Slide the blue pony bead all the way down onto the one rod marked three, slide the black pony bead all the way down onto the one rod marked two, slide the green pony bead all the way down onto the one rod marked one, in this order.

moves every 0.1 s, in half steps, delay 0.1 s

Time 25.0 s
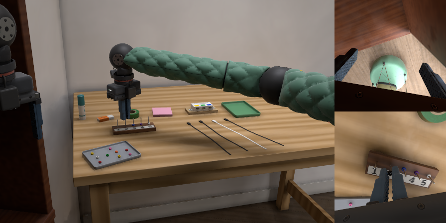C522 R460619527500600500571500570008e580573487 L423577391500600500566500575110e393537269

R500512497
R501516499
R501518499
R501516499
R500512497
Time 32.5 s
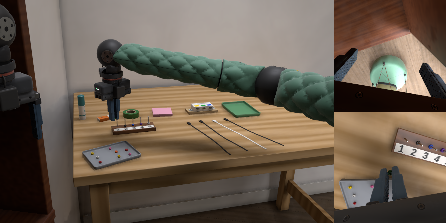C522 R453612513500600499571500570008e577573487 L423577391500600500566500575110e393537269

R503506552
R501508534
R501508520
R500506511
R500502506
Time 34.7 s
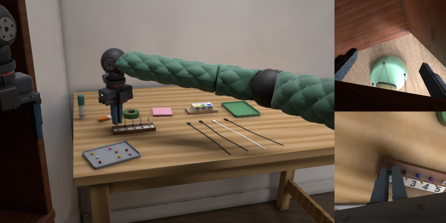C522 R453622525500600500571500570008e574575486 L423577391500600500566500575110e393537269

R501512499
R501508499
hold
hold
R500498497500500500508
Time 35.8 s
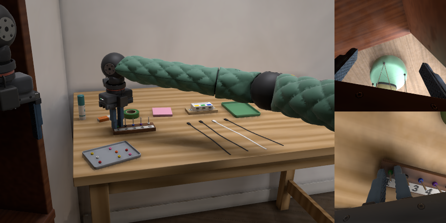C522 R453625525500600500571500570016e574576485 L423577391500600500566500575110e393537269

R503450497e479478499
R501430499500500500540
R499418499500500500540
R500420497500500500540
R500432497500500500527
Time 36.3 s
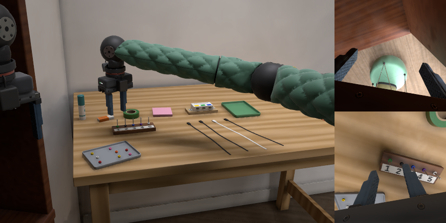C522 R453610525500600500571500570054e574570486 L423577391500600500566500575110e393537269

R501446499
R500462497
R503472497
R501480499
R501486499
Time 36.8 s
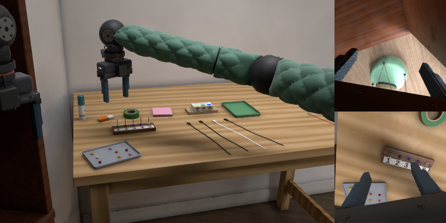C522 R453599525500600500571500570070e573565487 L423577391500600500566500575110e393537269

hold
hold
hold
hold
hold
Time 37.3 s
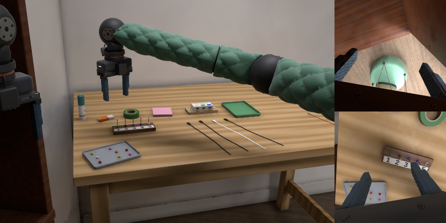C522 R453598525500600500571500570070e572565487 L423577391500600500566500575110e393537269

hold
hold
hold
hold
hold
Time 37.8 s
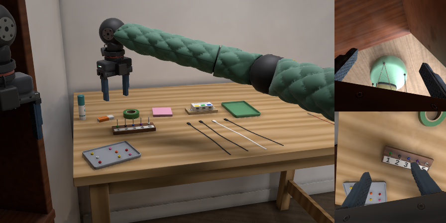C522 R453598525500600500571500570070e572565487 L423577391500600500566500575110e393537269

done
